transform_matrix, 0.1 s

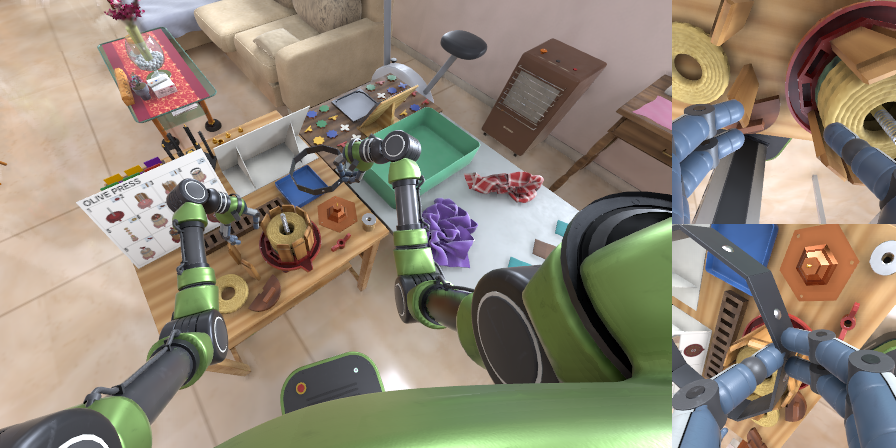R 639 -203 1102, 30 23 -92, -60 -71 -37, 0, tips 0 -7 145, 12 7 146, -12 7 146. L 598 138 978, -13 -8 -99, 41 -91 2, 57, tips 0 38 145, 12 -36 146, -12 -36 147. Base. Camera 101 -19 1757, 49 -14 -86, -28 -96 0
right matrix: 0.743 -0.598 0.301 0.639 -0.666 -0.709 0.233 -0.203 0.074 -0.373 -0.925 1.102; gripper: 0.000; thumb: 0.000 -0.007 0.145; index: 0.012 0.007 0.146; middle: -0.012 0.007 0.146
left matrix: 0.901 0.414 -0.132 0.598 0.406 -0.910 -0.082 0.138 -0.154 0.020 -0.988 0.978; gripper: 0.057; thumb: 0.000 0.038 0.145; index: 0.012 -0.036 0.146; middle: -0.012 -0.036 0.147
base: 0.000 0.000 0.000

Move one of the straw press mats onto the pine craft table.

right matrix: 0.742 -0.596 0.307 0.639 -0.666 -0.706 0.240 -0.203 0.074 -0.383 -0.921 1.104; thumb: 0.000 0.016 0.131; index: 0.012 -0.011 0.136; middle: -0.012 -0.010 0.137
left matrix: 0.797 0.578 -0.179 0.588 0.555 -0.816 -0.162 0.102 -0.240 0.030 -0.970 0.993; thumb: 0.000 0.037 0.145
